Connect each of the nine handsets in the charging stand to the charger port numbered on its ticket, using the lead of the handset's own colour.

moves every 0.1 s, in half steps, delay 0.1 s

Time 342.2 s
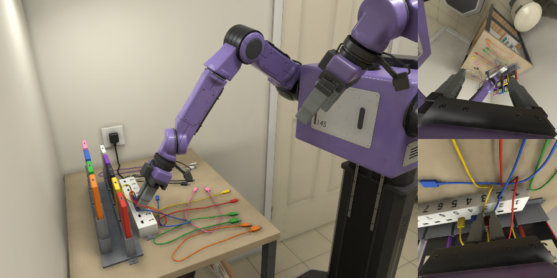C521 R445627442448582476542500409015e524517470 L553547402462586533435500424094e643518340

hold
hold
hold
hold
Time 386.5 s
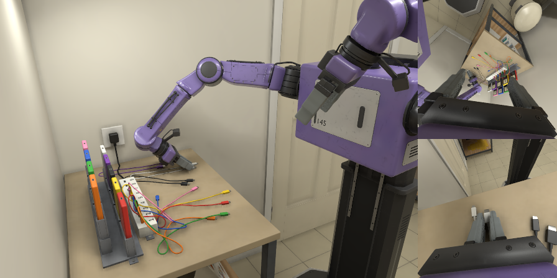C521 R479636521571566523531500405015e501544522 L553547402462586533435500424094e643517340

R500502500
R500498500
R498480499
R494458498498500506500
R487438495489500521500e525430550
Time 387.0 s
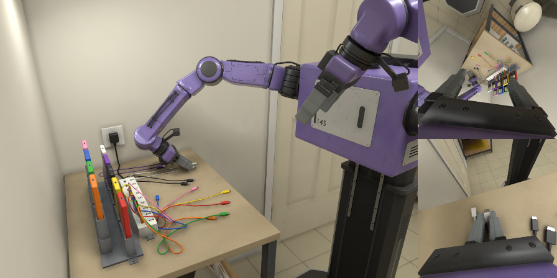C521 R479634521571567522530500405015e502542523 L553547402462586533435500424094e643517340

R479430487481500540500e543408577
R466434473476498553500e553410585
R451442457473498558500
R433454439474496561500
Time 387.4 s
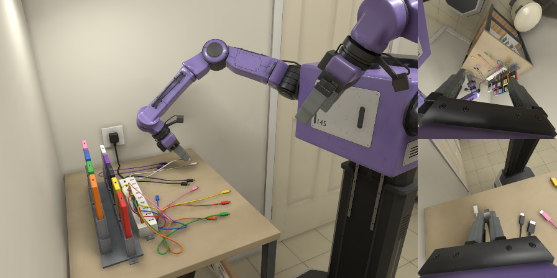C521 R474624518551585514532496405015e509528535 L553547402462586533435500424094e643517340

R417464424473498563500
R410470416473498563500e525476528
R405472412473498564500e518484523
R403476411475496565500e513490516
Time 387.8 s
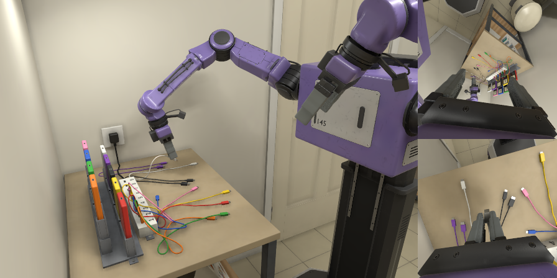C521 R461618505519598501535494406015e513522540 L553547402462586533435500424094e643517340

R402480413475496565500
R403482411476496566500
R403484411476496566500
R405492416478498567500
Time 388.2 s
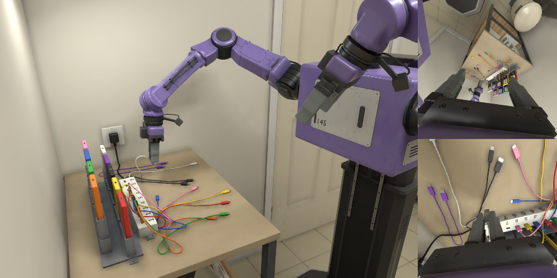C521 R445615491484598488539495408015e514521540 L553547402462586533435500424094e643517340

R414500427479498565500e489486459
R434508446481498555500e490482452
R454512465484498543500
R472514479489498532500
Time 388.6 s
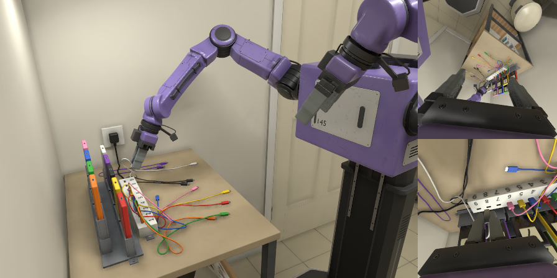C521 R433616481454586478541498409015e512518532 L553547402462586533435500424094e643517340

R487526484491496522500
R486524487492498523500e504460295
R482528490493498521500e506486292
R473522491495500522500e504512328
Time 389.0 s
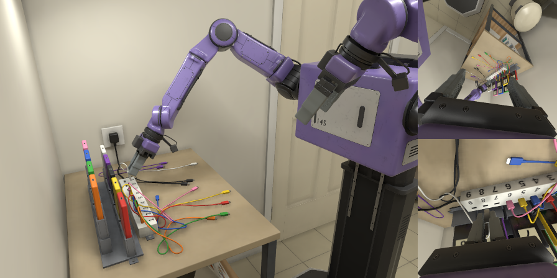C521 R431621479444579473542498409015e512512507 L553547402462586533435500424094e643517340

R479516493
R488512497
hold
hold
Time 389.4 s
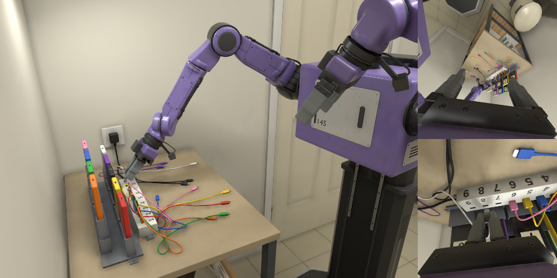C521 R428623478439574472542500409015e512515495 L553547402462586533435500424094e643517340

hold
hold
R501504503
R500508504501500503500
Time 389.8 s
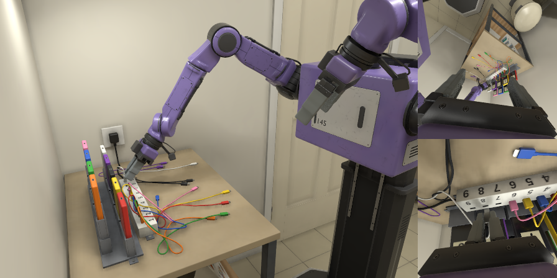C521 R428623478439574472542500409015e512515495 L553547402462586533435500424094e643517340

R500510504
R499510502
R500510500
R500512500
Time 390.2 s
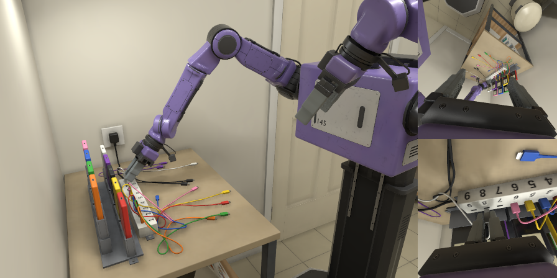C521 R428625478439574472542501409015e512517493 L553547402462586533435500424094e643517340

R500514500
R500516500
R500518500
R500520500
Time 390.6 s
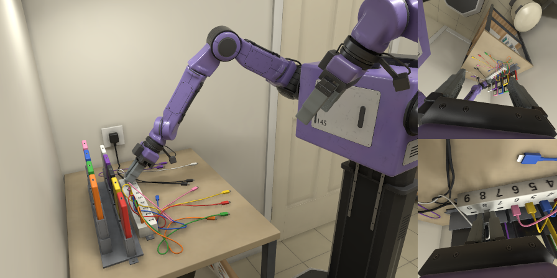C521 R428626478438573472542501409015e511518492 L553547402462586533435500424094e643517340

R500522500
R499522502
R499526502
R499528502
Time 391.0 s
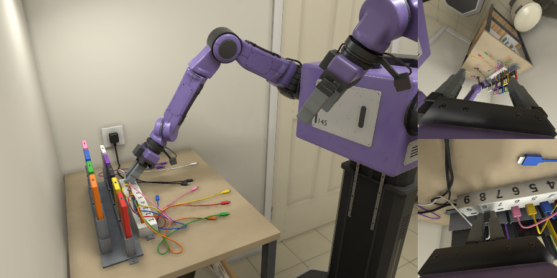C521 R428627478437573472542501409015e511519491 L553547402462586533435500424094e643517340

R499524502
R499526502
R499530502
R499534502
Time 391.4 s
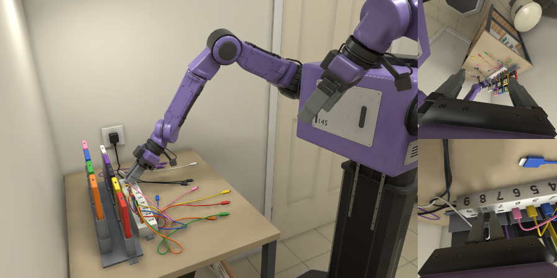C521 R428627478436572471542501409015e511520490 L554547402461586533435500424094e643517340

R497506501502500496500
hold
hold
hold
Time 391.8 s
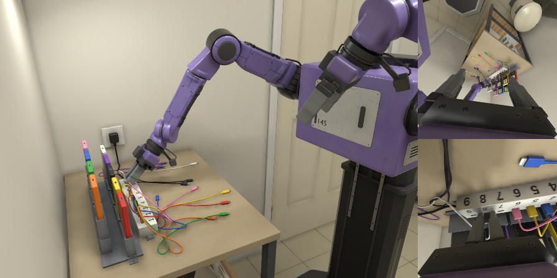C521 R428628478437572471542501409015e511519490 L553547402462586533435500424094e643517340

hold
hold
R501508503502500496500
R501510503
hold
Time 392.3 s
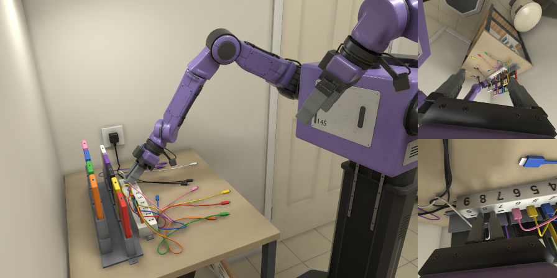C521 R428628478438573471542501409015e511519491 L553547402462586533435500424094e643517340

hold
hold
R501506503502500496510
R503500503502500496508
R517480507
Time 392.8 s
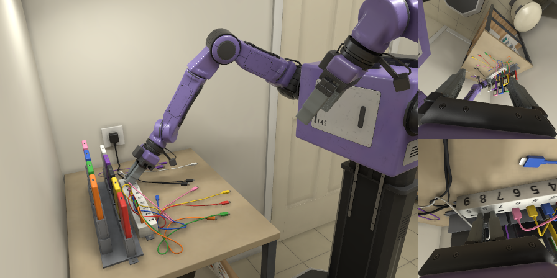C521 R428628478438573472542501409024e510519492 L553547402462586533435500424094e643517340

R534456512
R554438512502500496500
R566426504503500493500
R579422492508500482500
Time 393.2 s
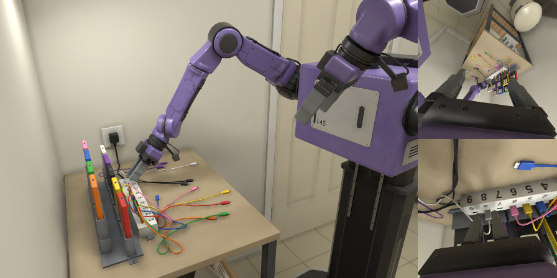C521 R433621480439574472542501409023e516510493 L553547402462586533435500424094e643517340

R588418481514498473500
R597410472519498467500e552438696
R603400461519496465500e549464697
R610394455520494463500e548482653
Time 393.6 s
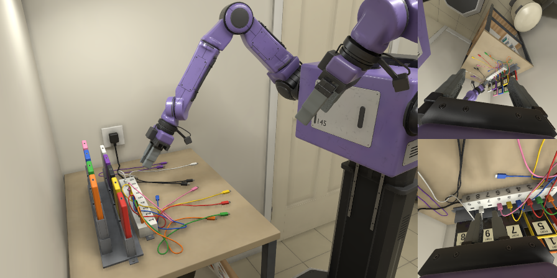C521 R448608477450584478542501409023e525498517 L553547402462586533435500424094e643517340

R614394453519492460500
R615394453520494458500
R615396453520494458500
R616396456518494458500
